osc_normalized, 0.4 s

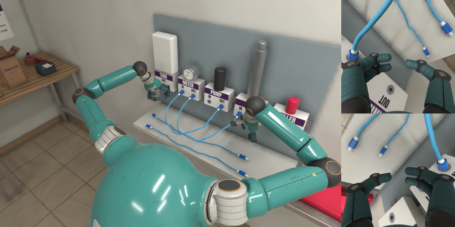R 496 -141 172, 40 13 -91, 66 65 38, 25, tips 0 -21 130, 12 21 130, -12 21 130. L 522 353 170, 40 -21 -89, -52 75 -41, 26, tips 0 22 130, 12 -21 131, -12 -21 130. Base. Camera -338 -351 902, 63 48 -60, 58 -82 -5

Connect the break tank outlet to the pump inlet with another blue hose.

[0.003, -0.158, -0.418, -0.080, 0.118, -0.427, 0.60, 0.000, 0.000, 0.000, 0.000, 0.000, 0.000, 0.000, 0.000, 0.000, 0.002, 0.134, -0.274, 0.110, 0.125, 0.408, 0.59, 0.000, 0.000, 0.000, 0.000, 0.000, 0.000, 0.000, 0.000, 0.000, 0.000, 0.000, 0.000]
